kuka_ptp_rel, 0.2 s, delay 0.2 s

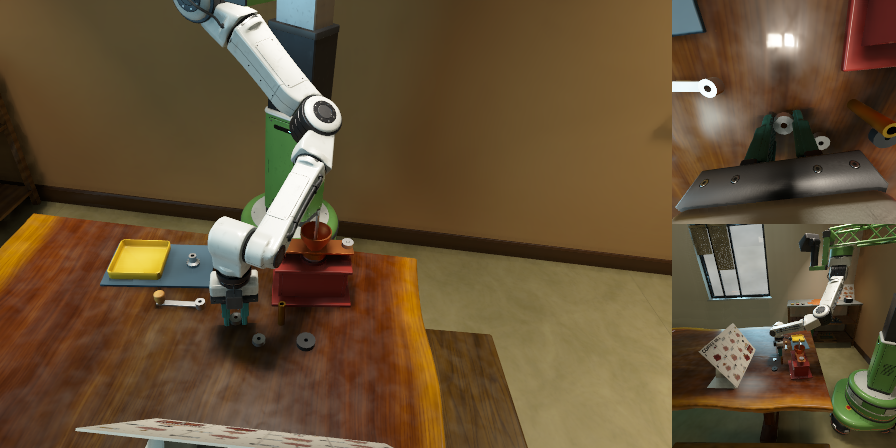R joints -95 57 104 77 -60 -71 -30, 646 323 29, 0 0 -100, -63 78 0, 27. Torso joints 545. Base. Camera 1128 752 800, -72 -33 -61, -49 87 11

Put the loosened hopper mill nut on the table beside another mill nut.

PTP_REL {A1 0.12, A2 -0.04, A3 0.00, A4 -0.40, A5 -0.05, A6 0.11, A7 0.49}
GRIP(41.6)
